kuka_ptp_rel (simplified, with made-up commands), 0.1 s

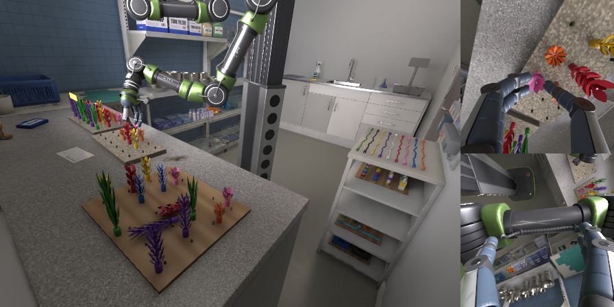R joints 0 79 129 0 111 0, 258 -223 1550, 0 0 -100, 100 0 0, 126, tips 0 -75 146, 12 74 147, -12 74 147. L joints -28 17 93 -37 -98 -109, 550 36 991, 0 -5 -100, 62 78 -4, 18, tips 0 18 145, 12 -17 147, -12 -16 146. Torso joints 745. Base. Camera 558 1020 1324, -40 -80 -45, -91 41 6

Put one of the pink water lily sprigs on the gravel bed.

L: GRIP(3.8)
